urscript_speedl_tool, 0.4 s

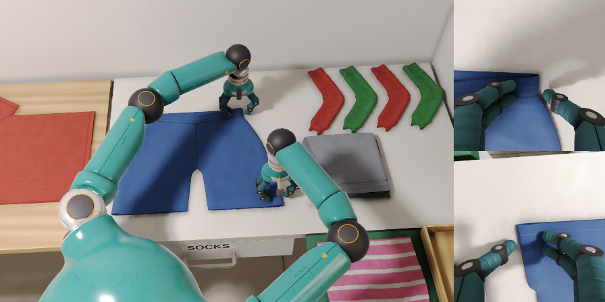R 110 1349 853, 0 100 0, -100 0 -4, 38, tips 0 -28 146, 12 27 147, -12 27 147. L 7 1351 1160, 0 100 1, 100 0 4, 38, tips 0 28 146, 12 -27 147, -12 -27 147. Base. Camera 1377, -2 80 60, 100 2 0

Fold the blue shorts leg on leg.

speedl(in_tool([0.000, 0.000, 0.012, 0.00, 0.00, 0.00]), a=5) # right
rq_move(177) # right
set_thumb([0.000, 0.000, 0.000]) # right
set_index([0.000, 0.000, 0.000]) # right
set_middle([0.000, 0.000, 0.000]) # right
speedl(in_tool([0.000, 0.000, 0.012, 0.00, 0.00, 0.00]), a=5) # left
rq_move(177) # left
set_thumb([0.000, 0.000, 0.000]) # left
set_index([0.000, 0.000, 0.000]) # left
set_middle([0.000, 0.000, 0.000]) # left
set_base([0.000, 0.000, 0.000])
